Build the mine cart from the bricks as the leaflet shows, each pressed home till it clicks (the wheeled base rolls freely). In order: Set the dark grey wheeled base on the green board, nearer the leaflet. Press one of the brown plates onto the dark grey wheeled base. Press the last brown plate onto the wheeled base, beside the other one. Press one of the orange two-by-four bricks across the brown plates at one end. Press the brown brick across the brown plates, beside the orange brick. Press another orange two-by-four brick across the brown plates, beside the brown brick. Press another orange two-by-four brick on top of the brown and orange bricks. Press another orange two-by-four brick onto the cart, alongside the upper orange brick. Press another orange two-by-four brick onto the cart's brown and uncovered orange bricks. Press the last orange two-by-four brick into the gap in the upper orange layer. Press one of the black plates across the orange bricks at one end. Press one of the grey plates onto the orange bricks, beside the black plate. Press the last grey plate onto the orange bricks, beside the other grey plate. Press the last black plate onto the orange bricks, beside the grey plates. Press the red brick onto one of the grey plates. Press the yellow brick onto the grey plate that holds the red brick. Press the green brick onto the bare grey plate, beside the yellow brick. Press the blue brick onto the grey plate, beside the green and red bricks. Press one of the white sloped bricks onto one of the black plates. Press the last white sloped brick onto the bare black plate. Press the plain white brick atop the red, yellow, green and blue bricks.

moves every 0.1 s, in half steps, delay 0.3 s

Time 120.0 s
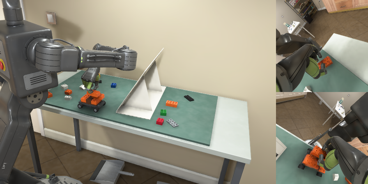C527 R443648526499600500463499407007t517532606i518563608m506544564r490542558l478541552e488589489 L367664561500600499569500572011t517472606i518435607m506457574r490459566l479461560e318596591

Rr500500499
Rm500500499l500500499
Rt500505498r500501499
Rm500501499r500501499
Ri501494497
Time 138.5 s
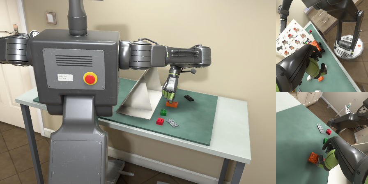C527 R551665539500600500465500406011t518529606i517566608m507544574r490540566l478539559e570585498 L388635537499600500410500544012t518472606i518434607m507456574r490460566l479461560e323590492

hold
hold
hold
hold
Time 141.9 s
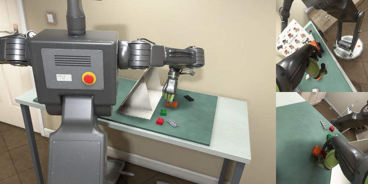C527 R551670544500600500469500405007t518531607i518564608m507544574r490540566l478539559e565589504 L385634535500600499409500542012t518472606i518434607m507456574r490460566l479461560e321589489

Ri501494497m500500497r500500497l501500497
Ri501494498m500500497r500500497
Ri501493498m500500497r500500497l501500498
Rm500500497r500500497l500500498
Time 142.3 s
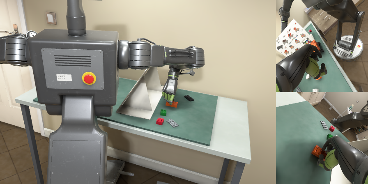C527 R551670545500600500469500405007t517531606i518563607m507544571r490540564l479539558e565589504 L385634535499600499409500542012t518472606i518434607m507456574r490460566l479461560e321589489

Rt501508497m500500497r500500497l500500498
R500498498m500500497l500500498
R500488498i501493497m500500497r500501497l500501498
R500474498t501507497i501494498m500500497l500501498
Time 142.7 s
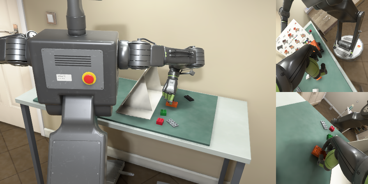C527 R551670545500600500469500405007t518531606i518563607m507544567r491540560l479539555e565589504 L385634535500600499409500542012t518472606i518434607m507456574r490460566l479461560e321589489

R500452498t501504498i501496498l500501498
R500436498t500503499m500501499r499501499l500501499
R498424498r499502500
R498422498i500497499m500500501e510468494
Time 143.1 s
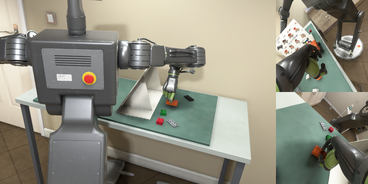C527 R552665545500600500469500405007t518531606i518563608m507544564r491541557l479540552e567587503 L385634535499600499409500542012t518472606i518434607m507456574r490460566l479461560e321589489

R498432500t500504498i500496499r500501501l500500501
R500446498
R500464498t501505498r500500499l501500500
R500478498i501495498m500500499l500500499
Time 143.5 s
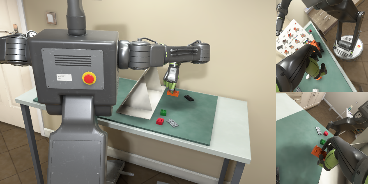C527 R551649545500600501469501405007t517531607i518563608m507544564r490543557l478541552e569580500 L385634535499600499409500542012t518472606i518434607m507456574r490460566l479461560e321589489

R500488498
Rm500501499l500501499
Rt500506497
Rr500501499
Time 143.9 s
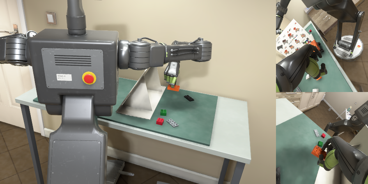C527 R552644545500600500469500405007t518531607i518563608m507544564r490543557l478541552e570579499 L385634535499600499409500542012t518472606i518434607m507456574r490460566l479461560e321589489

hold
B500504494
B500511484
B500519472
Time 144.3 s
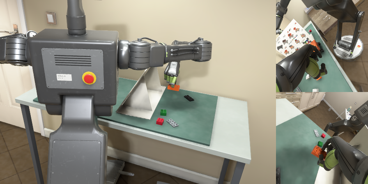C527 R552644545500600500469500405007t518531607i518563608m507545563r490543556l478542551e570579499 L385634535499600499409500542012t518472606i518434607m507456574r490460566l479461560e321589489

B501526461
R492494499 B502533451
B502539443
B502544437
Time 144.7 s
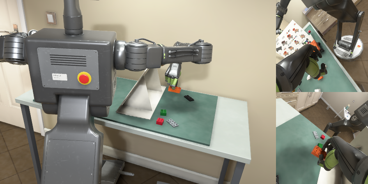C527 R552644538500600500463500407007t518531607i518563608m507545563r490543556l478542551e568579493 L385634539499600500412499547012t518472606i518434607m507456574r490460566l479461560e318589494

B503547431
B503550426
B503551423
B504551423
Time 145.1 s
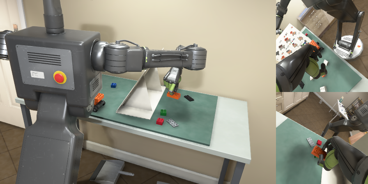C527 R547644516500600500445500417007t518531607i518563608m507545563r490543556l478542551e553579467 L384634551499600500424500564012t518472606i518434607m507456574r490460566l479461560e310589524

B504550425
B503549427
B503546432
B502541439
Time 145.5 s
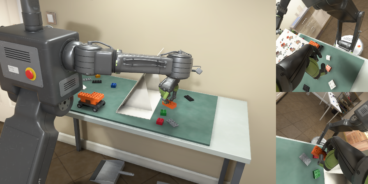C527 R538644493500600500427500432007t518531607i518563608m507545563r490543556l478542551e532579444 L388634565499600500441500581012t518472606i518434607m507456574r490460566l479461560e310589556

B502536447
B501530455
B501523465
B500516476
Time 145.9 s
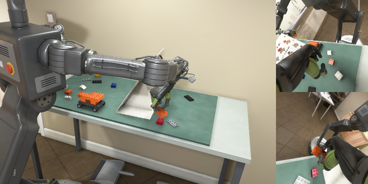C527 R527643478500600500416500445007t518531607i518563608m507545563r490543556l478542551e515579432 L392635575499600500456500590012t518472606i518434607m507456574r490460566l479461560e313589577

B500509488
hold
hold
hold
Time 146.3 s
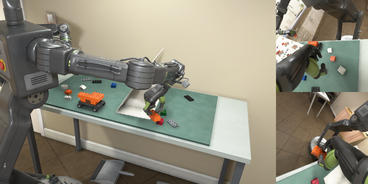C527 R520643470500600500411500454007t518531607i518563608m507545563r490543556l478542551e501579424 L395635580499600500465500594012t518472606i518434607m507456574r490460566l479461560e318589592

hold
hold
hold
R497484500
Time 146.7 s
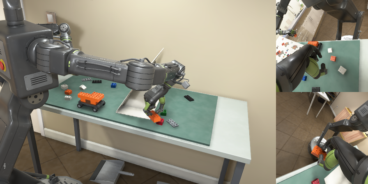C527 R521644469500600500411500454007t518531607i518563608m507545563r490543556l478542551e502579424 L396634580499600500465500594012t518472606i518434607m507456574r490460566l479461560e317589592

R499468499
R496446499
R487430505t501505498i501494497m500500499
R461428521500496500500
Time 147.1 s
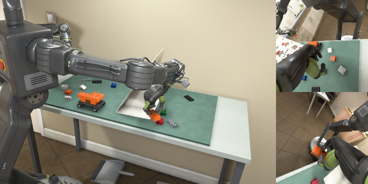C527 R521640470500600500411500454007t518531607i518563608m507545563r490543556l478542551e502578424 L395634580499600500465500594012t518472606i518434607m507456574r490460566l479461560e317589592

R433440536500492500500
R414464545500488500500t500506498e506486514
R405486551500488500500t500507497i501493496e508490524
R401498556500488500500e510498536
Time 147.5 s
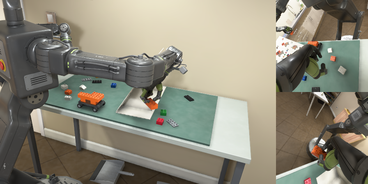C527 R515628473500600500412501452008t518531607i518563608m507545562r490543556l478542551e501575422 L395634580499600500465500594012t518472606i518434607m507456574r490460566l479461560e317589592

R401502556500486503500t501508497i502492496e510504548
R404508558500484503500t501508496e511506562
R409514562501482501500e508508579
R415520568501480501500e504514592
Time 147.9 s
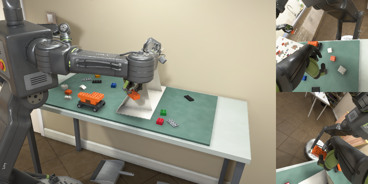C527 R494625484501600500417501444008t518531607i518563608m507545562r490543556l478542551e502573427 L395635580499600500465500594012t518472606i518434607m507456574r490460566l479461560e317589592

R419526572501478501500e499516600
R422530575501476501500t500507497e491514609
R423530573501476501500t501508496i501492496
R423530573501476501500t501507497i501493497
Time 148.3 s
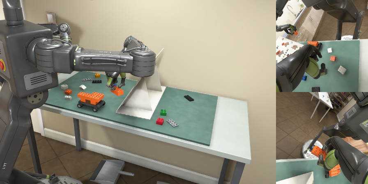C527 R473630501501600500428500430008t518531607i518563608m507545562r490543556l478542551e504576449 L395635580499600500465500594012t518472606i518434607m507456574r490460566l479461560e317589592

R425530572501476501500t501508496i501492496
R425528572503476500500t500507497i501493497e453516609
R425530572503476500500t500508496i501492496
R431528567500476500500
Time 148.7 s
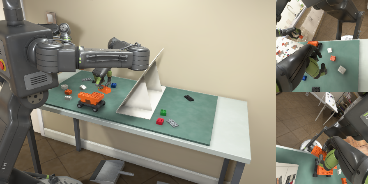C527 R456637518500600500442500418008t518531607i518563608m507545562r490543556l478542551e498581474 L395635580499600500465500594012t518472606i518434607m507456574r490460566l479461560e317589592

R437526559500478500500
R448522547503484500500
R460520537503488500500e453508547
R477518522501492501500
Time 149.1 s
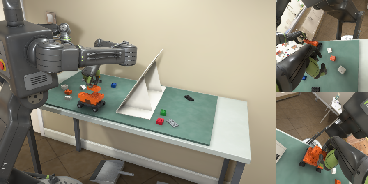C527 R440643533500600499458500409007t518531607i518563608m507545562r490543556l478542551e485585495 L395635580499600500465500594012t518472606i518434607m507456574r490460566l479461560e317589592

R488514510501496501500
hold
R499500499
R500498497
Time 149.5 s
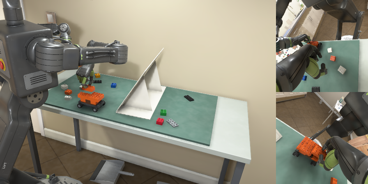C527 R434648539500600500464500407007t518531607i518563608m507545562r490543556l478542551e477587502 L395635580499600500465500594012t518472606i518434607m507456574r490460566l479461560e317588592

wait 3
R501498496
R503498494
hold
hold
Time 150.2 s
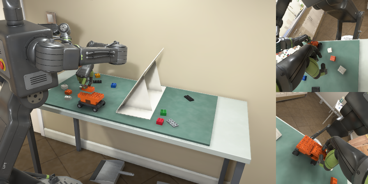C527 R433648539500600500464500407007t518531607i518563608m507545562r490543556l478542551e477587502 L395635580499600500465500594012t518472606i518434607m507456574r490460566l479461560e317588592

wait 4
R496500502501498499500
R490506505
R490516505499498499500
R493522502
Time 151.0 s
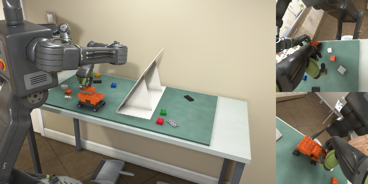C527 R434648539500600500464500407007t518531607i518563608m507545562r490543556l478542551e478587501 L395635580499600500465500594012t518472606i518434607m507456574r490460566l479461560e317588592

R497520497
R500516494
R503510494
R501506496
